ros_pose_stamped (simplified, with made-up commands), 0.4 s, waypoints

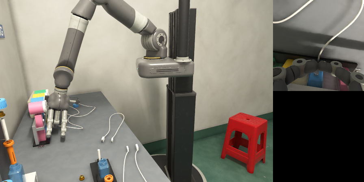R 609 204 42, 31 3 -95, -35 93 -8, 0, tips 0 -13 159, 30 126 155, 0 8 160, -30 126 156. Base. Camera 234 1105 462, -6 -96 -28, -100 7 -4
pose: {position: {x: 0.6087, y: 0.2037, z: 0.0423}, orientation: {x: -0.181, y: 0.971, z: -0.014, w: 0.156}}
gripper: {position: 0.0000}
thumb: {thumb_x: 0.0000, thumb_y: -0.0129, thumb_z: 0.1589}
index: {index_x: 0.0303, index_y: 0.1261, index_z: 0.1551}
middle: {middle_x: 0.0000, middle_y: 0.0081, middle_z: 0.1604}
ring: {ring_x: -0.0303, ring_y: 0.1260, ring_z: 0.1558}
base: {forward: 0.0000, left: 0.0000, turn_left: 0.000}

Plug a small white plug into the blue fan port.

pose: {position: {x: 0.6223, y: 0.2090, z: 0.0458}, orientation: {x: -0.183, y: 0.969, z: -0.013, w: 0.163}}
gripper: {position: 0.0005}
thumb: {thumb_x: 0.0000, thumb_y: -0.0087, thumb_z: 0.1564}
index: {index_x: 0.0303, index_y: 0.1256, index_z: 0.1554}
middle: {middle_x: 0.0000, middle_y: 0.0028, middle_z: 0.1573}
ring: {ring_x: -0.0303, ring_y: 0.1277, ring_z: 0.1541}
base: {forward: 0.0001, left: 0.0000, turn_left: 0.000}
